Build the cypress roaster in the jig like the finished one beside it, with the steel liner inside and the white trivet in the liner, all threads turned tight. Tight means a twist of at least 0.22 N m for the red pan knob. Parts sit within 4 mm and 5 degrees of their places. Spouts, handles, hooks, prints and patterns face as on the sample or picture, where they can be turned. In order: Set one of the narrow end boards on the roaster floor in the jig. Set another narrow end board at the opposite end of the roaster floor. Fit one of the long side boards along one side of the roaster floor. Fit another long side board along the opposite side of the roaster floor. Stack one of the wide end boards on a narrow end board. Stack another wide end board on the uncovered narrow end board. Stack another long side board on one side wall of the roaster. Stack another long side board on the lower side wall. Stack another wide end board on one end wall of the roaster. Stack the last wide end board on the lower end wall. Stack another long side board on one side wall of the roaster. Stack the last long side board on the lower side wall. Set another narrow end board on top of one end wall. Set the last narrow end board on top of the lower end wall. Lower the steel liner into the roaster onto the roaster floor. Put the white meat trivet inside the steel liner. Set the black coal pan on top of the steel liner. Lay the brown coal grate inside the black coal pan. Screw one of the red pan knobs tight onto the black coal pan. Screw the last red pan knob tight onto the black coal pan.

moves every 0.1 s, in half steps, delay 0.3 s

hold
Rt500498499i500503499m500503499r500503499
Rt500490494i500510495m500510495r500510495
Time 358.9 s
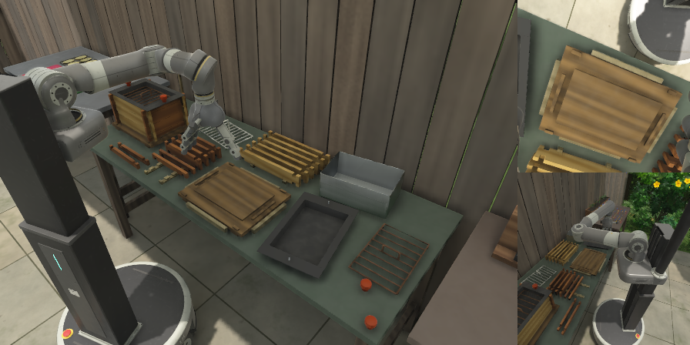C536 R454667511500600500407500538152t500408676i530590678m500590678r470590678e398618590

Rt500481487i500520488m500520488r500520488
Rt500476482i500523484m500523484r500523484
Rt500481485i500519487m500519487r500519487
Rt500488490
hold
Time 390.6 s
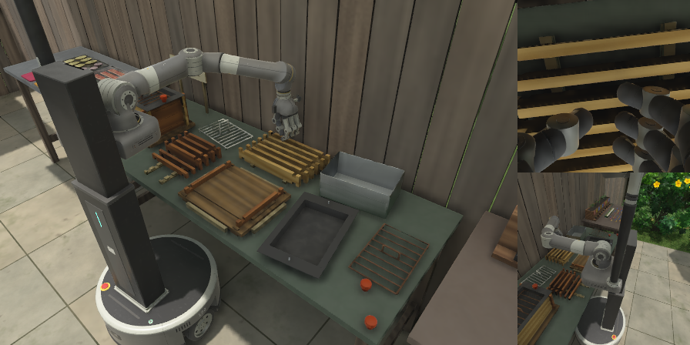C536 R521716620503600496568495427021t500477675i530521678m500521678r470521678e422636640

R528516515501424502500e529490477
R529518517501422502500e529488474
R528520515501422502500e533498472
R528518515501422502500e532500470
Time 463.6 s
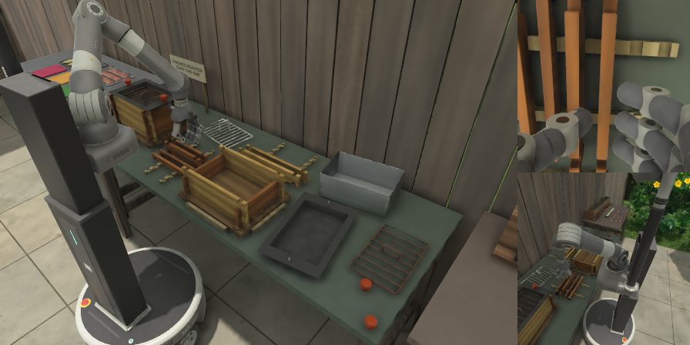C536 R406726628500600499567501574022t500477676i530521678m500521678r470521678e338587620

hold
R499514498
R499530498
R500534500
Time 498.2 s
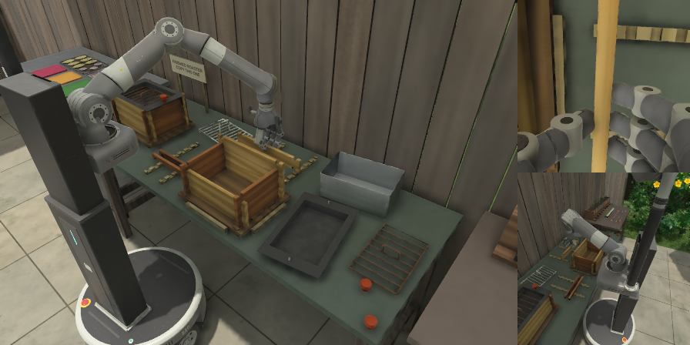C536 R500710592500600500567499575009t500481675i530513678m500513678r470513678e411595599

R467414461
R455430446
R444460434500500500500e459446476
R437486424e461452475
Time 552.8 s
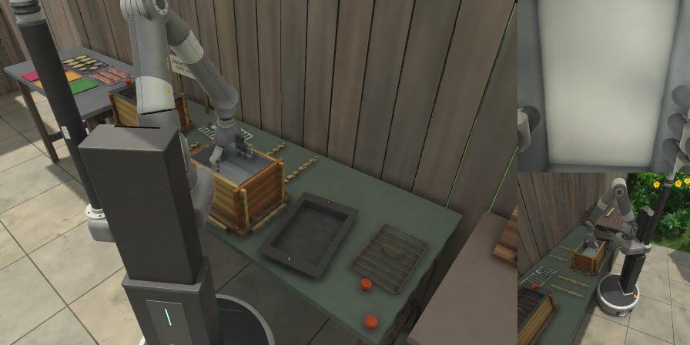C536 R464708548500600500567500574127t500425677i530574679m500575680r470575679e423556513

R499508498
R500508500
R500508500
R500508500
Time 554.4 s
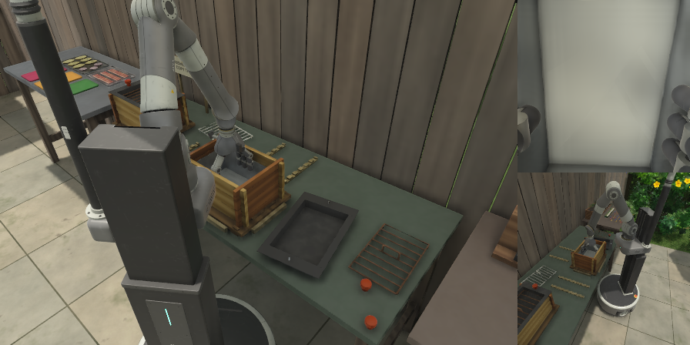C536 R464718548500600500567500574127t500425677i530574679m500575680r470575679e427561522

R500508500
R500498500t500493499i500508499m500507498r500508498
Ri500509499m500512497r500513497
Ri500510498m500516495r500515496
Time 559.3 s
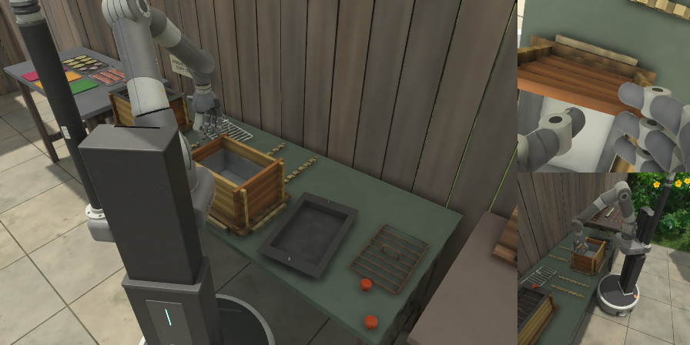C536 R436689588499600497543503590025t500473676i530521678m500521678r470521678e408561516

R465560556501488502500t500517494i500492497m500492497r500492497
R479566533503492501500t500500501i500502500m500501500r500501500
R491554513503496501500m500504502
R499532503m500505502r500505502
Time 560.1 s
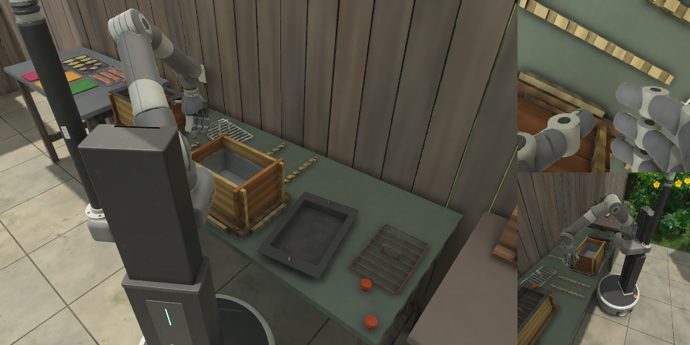C536 R424705606499600497530503595021t500477675i530521678m500521678r470521678e403576532

hold
B502500498
B512500488
B527499473
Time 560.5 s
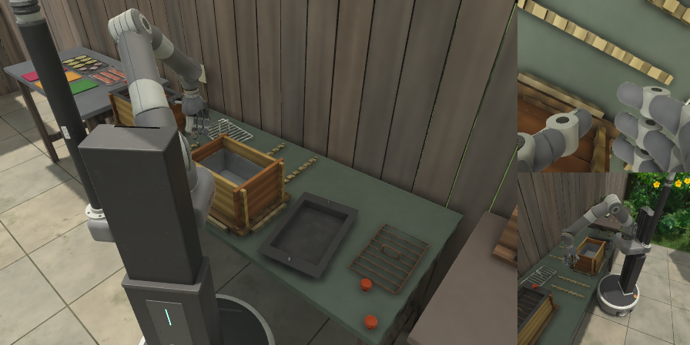C536 R424705606499600498530503595021t500477676i530521678m500521678r470521678e403575532

R505504506e496502500 B542498458
R507504505e496504502 B550498451
B550498451
B543498456
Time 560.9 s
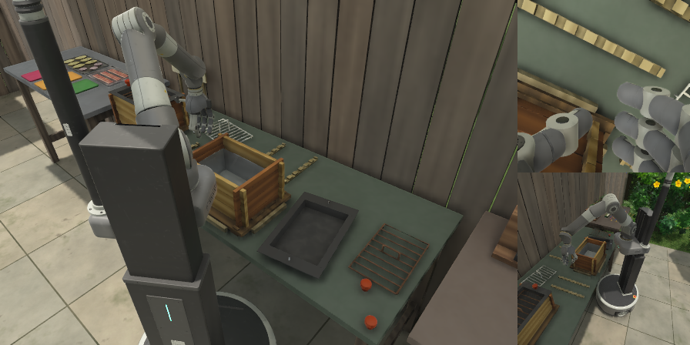C536 R437705616499600498538502593021t500477676i530521678m500521678r470521678e411576544

R501498497 B531499468
B515500486
R494498496
hold
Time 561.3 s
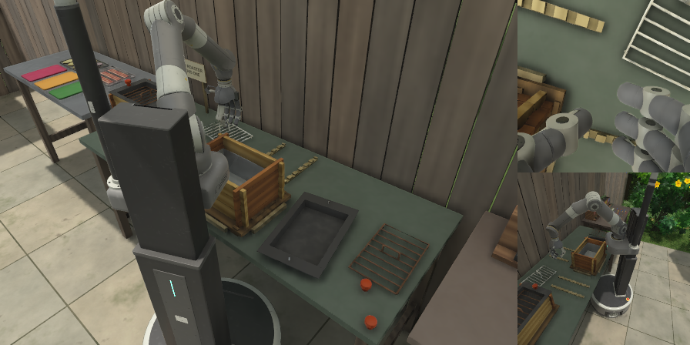C536 R464705632498600498549503587021t500477676i530521678m500521678r470521678e427576564

hold
hold
hold
hold
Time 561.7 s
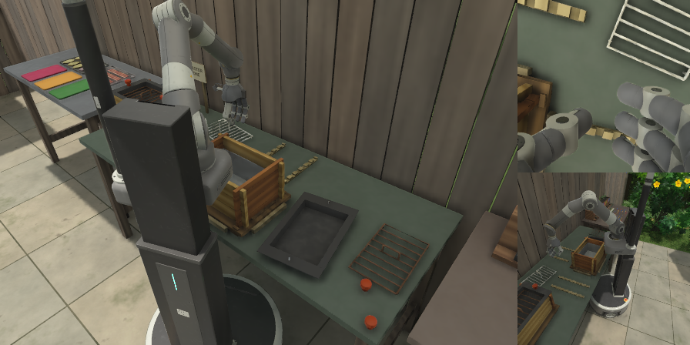C536 R463705632498600498550503587021t500477676i530521678m500521678r470521678e427576565

R495490512500484500500
R489484528500466500500
R478496554502452499500
R465516578502444499500
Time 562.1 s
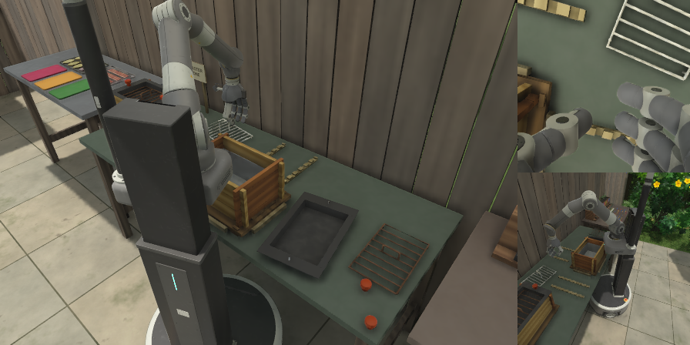C536 R463705633498600498548503588021t500477676i530521678m500521678r470521678e428576565

R462530593502438499500
R461536596502434499500
R462536593503432501500
R461536591503432501500
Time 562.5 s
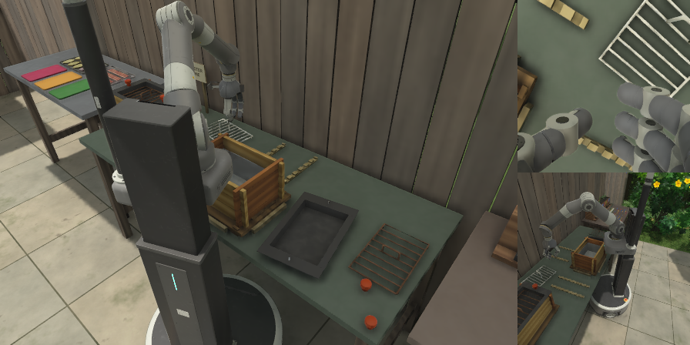C536 R458706646500600498512502599021t500477676i530521678m500521678r470521678e430584572

R464540590503436501500
R467544581503442501500
R477544556503454501500
R488538530505468502500
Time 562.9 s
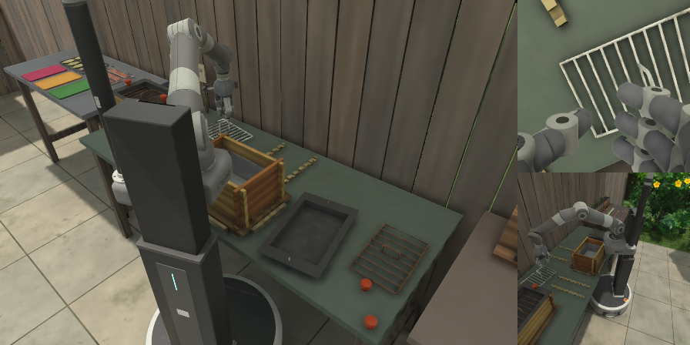C536 R449714667500600498461502592021t500477676i530521678m500521678r470521678e434603583

R495522512505484502500
hold
hold
R500500500500500500500
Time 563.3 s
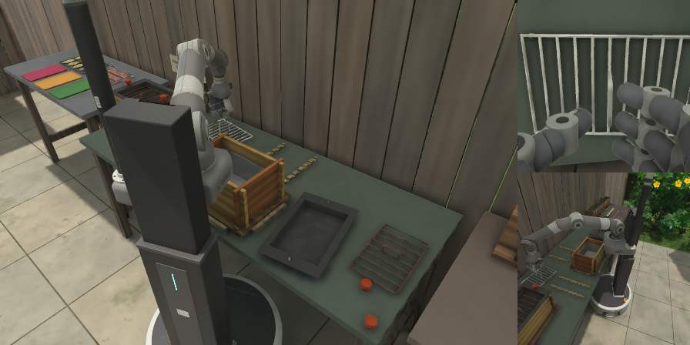C536 R445723677500600500435500576021t500477676i530521678m500521678r470521678e436615587

R500500500
hold
R500502500
R500516500
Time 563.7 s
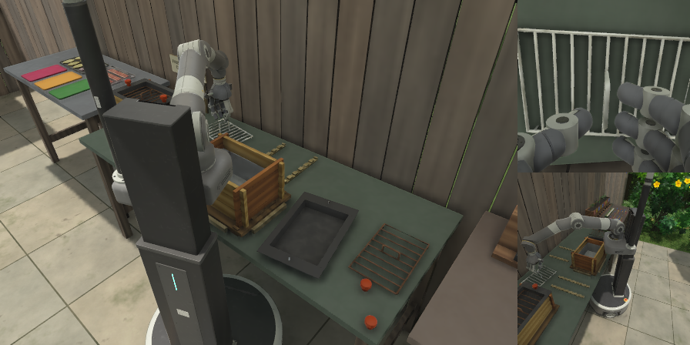C536 R445723677500600500435500576021t500477676i530521678m500521678r470521678e436615587

R500532500
R500538500
R500534500
R502520499
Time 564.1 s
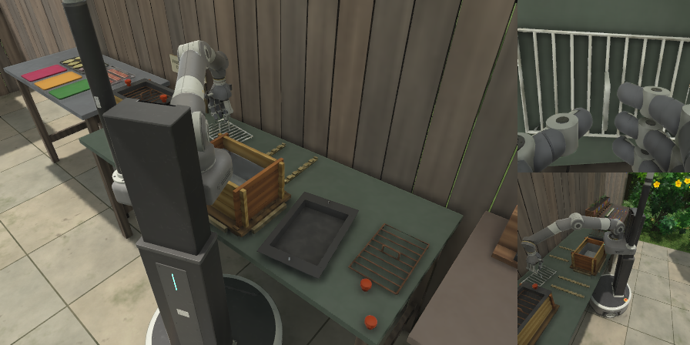C536 R445726677500600500435500576021t500477676i530521678m500521678r470521678e436618587

hold
R500500500
hold
Rt500510500i500493500m500492500r500494500
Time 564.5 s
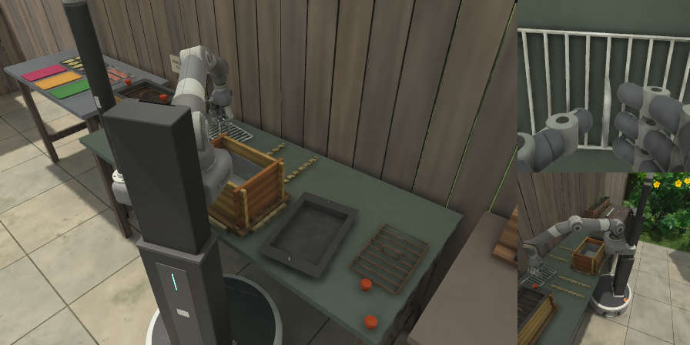C536 R445731677500600500435500576021t500477676i530521678m500521678r470521678e436621588

Rt500517497m500484494
Rm500484494
Rm500485493
Rt500511497m500485493
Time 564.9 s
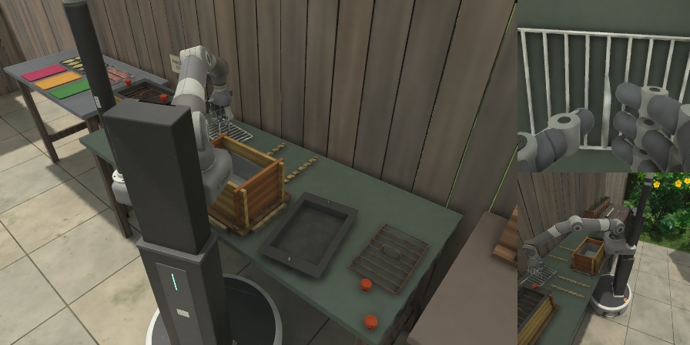C536 R445731678500600500435500576002t500487675i530516678m500512676r470516678e436621588

Rt500514495
hold
hold
Rm500484492
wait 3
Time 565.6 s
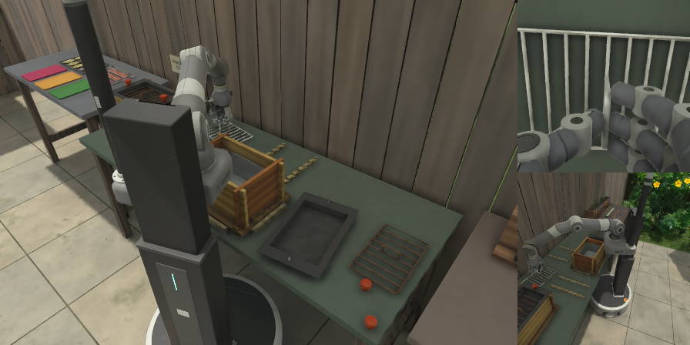C536 R445731678500600500435500576000t500490675i530515678m500513676r470515678e436621588

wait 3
R499484498
R499468498
R500454500e490474494
R502444499
R499428498500502500500
R500410496
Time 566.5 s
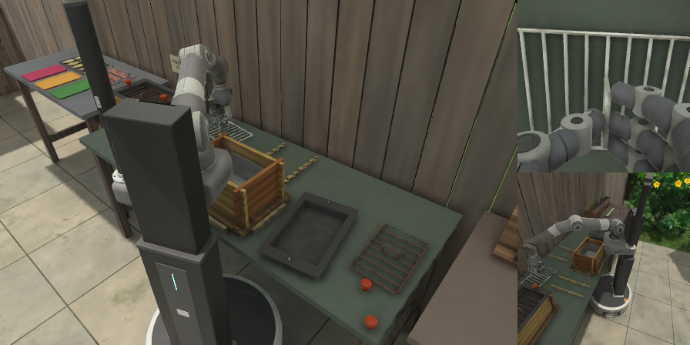C536 R445727677500600500435500576000t500490675i530515678m500513676r470515678e435617587

R504400489500502500500
R504398482
R507402470498502501500
R511406459497504499500
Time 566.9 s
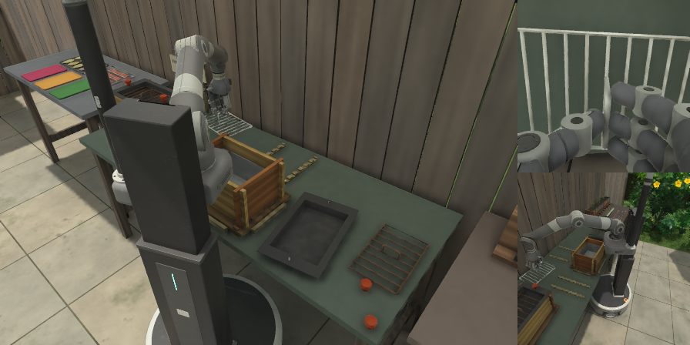C536 R445711677500600501436499576000t500490675i530515678m500513676r470515678e434605583

R517418445497506499500
R519430430500508500500
R521448418500510500500
R523460408498508501500
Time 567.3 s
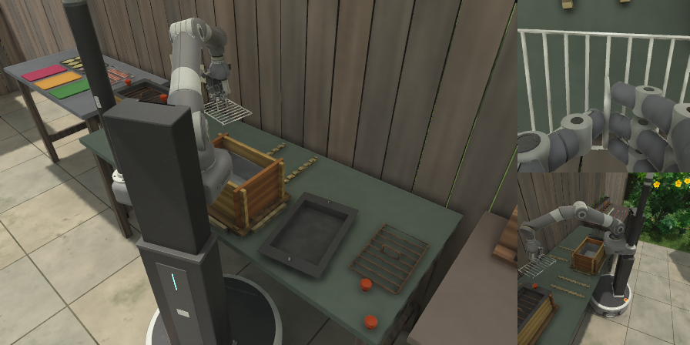C536 R447690669500600500437500578000t500490675i530515678m500513676r470515678e434587575

R524470405497508499500e496432435
R526474404497508499500e496438435
R526474404497506499500r500499500
R526474404498506501500
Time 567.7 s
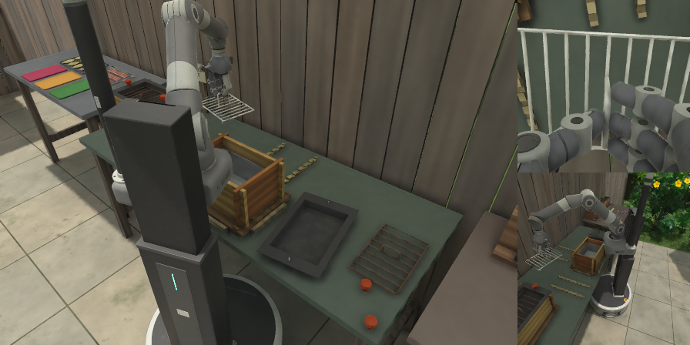C536 R452679649500600501443499582000t500490675i530515678m500513676r470515678e434569559

R527474403498506501500
R526474404497506499500r500498499
R526474404497504499500
R527476406497504499500i500499500
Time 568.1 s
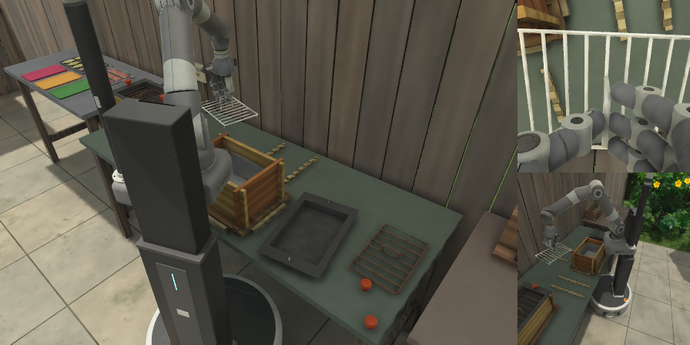C536 R458674627499600501447499585000t500490675i530515678m500513676r470515678e436557543

R525482407497504499500
R524490414497504499500
R519502435498504501500
R511512459498504501500
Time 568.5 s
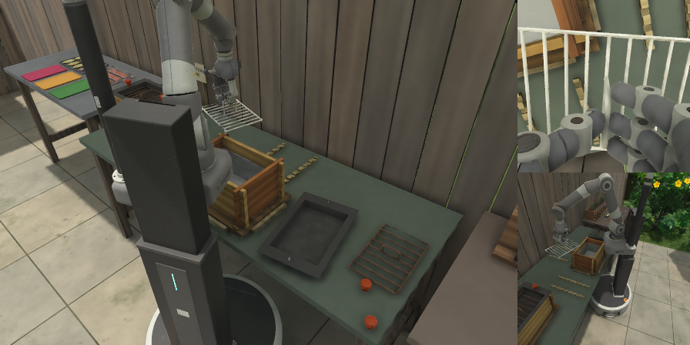C536 R463669607500600501450499587000t500490675i530515678m500513676r470515678e439548525

R504512482
R503504496499502498500
hold
hold
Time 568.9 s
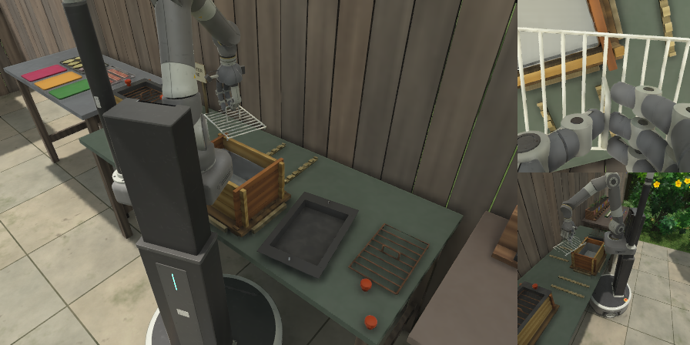C536 R466671596499600500452499588000t500490675i530515678m500513676r470515678e441546519

hold
hold
hold
R500500500
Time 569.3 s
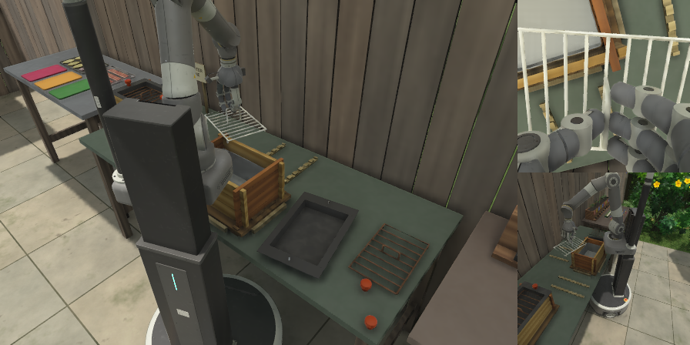C536 R466671596500600500453500588000t500490675i530515678m500513676r470515678e441546519

hold
hold
hold
B496500499
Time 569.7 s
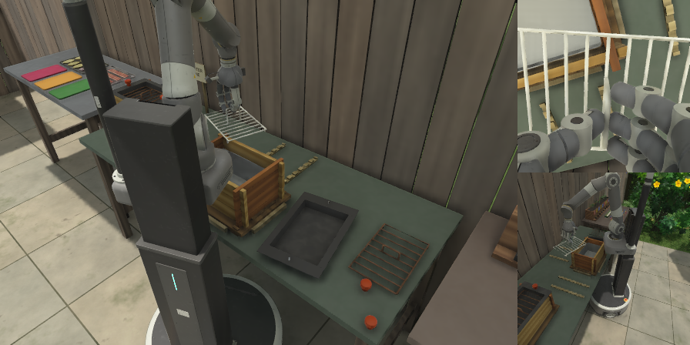C536 R466671597500600500453500588000t500490675i530515678m500513676r470515678e441546519

B486500497
B472500495
B459500494
B449500493
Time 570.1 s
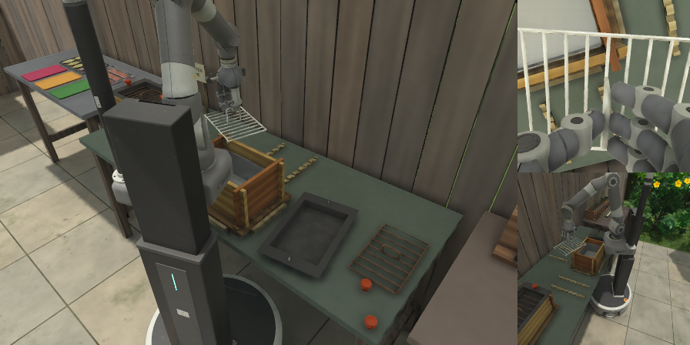C536 R466671596500600500453500588000t500490675i530515678m500513676r470515678e440546517

B443500490
R499496498 B442500489
B445500489
B452500490
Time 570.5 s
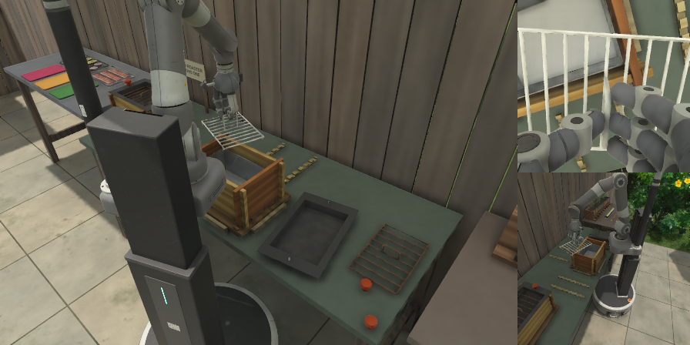C536 R461671573500600500456500590000t500490675i530515678m500513676r470515678e434546497

B463500491
B476500494
hold
hold
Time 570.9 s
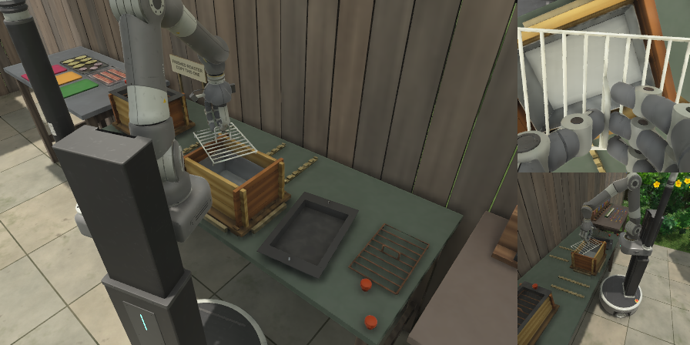C536 R457671554500600500458500591000t500490675i530515678m500513676r470515678e427546477

hold
hold
hold
hold
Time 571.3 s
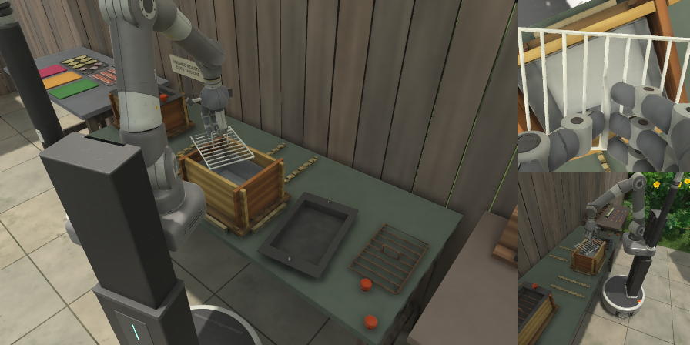C536 R456671551500600500459500591000t500490675i530515678m500513676r470515678e426546475

hold
hold
hold
R504484498500494500500
